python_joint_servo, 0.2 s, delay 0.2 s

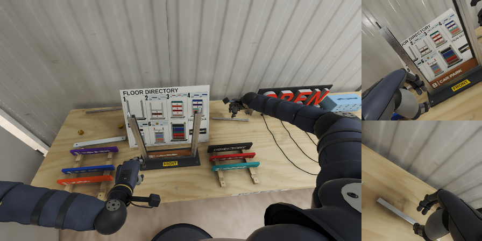R joints 56 57 -80 65 51 -36 50, 621 -489 57, 0 0 -100, 93 -36 0, 25, tips 15 26 124, 24 67 125, 6 67 125, -10 40 66, -21 39 60. L joints 69 34 -123 133 -13 -86 115, 391 54 132, 32 -17 -93, -92 16 -35, 22, tips 15 -29 125, 24 -65 125, 6 -66 126, -10 -40 66, -21 -39 59. Torso joints 730. Base. Head -17 49. Camera 124 -23 698, 63 -19 -76, -29 -96 0
right.servo_j([0.978, 0.987, -1.389, 1.134, 0.883, -0.637, 0.867])
right.gripper.move(0.025)
right.move_thumb(0.015, 0.026, 0.124)
right.move_index(0.024, 0.067, 0.125)
right.move_middle(0.006, 0.067, 0.125)
right.move_ring(-0.010, 0.040, 0.066)
right.move_little(-0.021, 0.039, 0.060)
left.servo_j([1.208, 0.591, -2.149, 2.328, -0.219, -1.500, 2.001])
left.gripper.move(0.022)
left.move_thumb(0.015, -0.029, 0.125)
left.move_index(0.024, -0.065, 0.125)
left.move_middle(0.006, -0.066, 0.126)
left.move_ring(-0.010, -0.040, 0.066)
left.move_little(-0.021, -0.039, 0.059)
torso.move(0.730)
base.move(0.000, 0.000, 0.000)
head.move(-0.296, 0.856)

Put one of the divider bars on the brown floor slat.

right.servo_j([0.976, 0.986, -1.390, 1.133, 0.880, -0.633, 0.870])
right.move_index(0.024, 0.068, 0.126)
left.servo_j([1.225, 0.934, -2.156, 2.363, -0.316, -1.281, 1.868])
left.move_thumb(0.015, -0.028, 0.125)
left.move_index(0.024, -0.066, 0.125)
torso.move(0.731)
